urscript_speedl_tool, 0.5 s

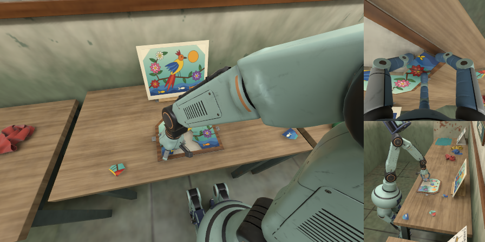R -59 532 222, -20 98 1, -95 -19 -26, 52, tips 0 -34 145, 29 17 146, -30 17 146. Base. Head -10 55. Camera 561, 0 82 57, 100 0 0

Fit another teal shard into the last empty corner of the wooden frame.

speedl(in_tool([-0.001, 0.013, 0.003, 0.00, 0.00, 0.00]), a=5)
rq_move(151)
set_thumb([0.000, -0.006, 0.002])
set_index([0.004, 0.002, 0.002])
set_middle([-0.004, 0.002, 0.002])
set_base([0.000, 0.000, 0.000])
set_head([0.00, 0.00])
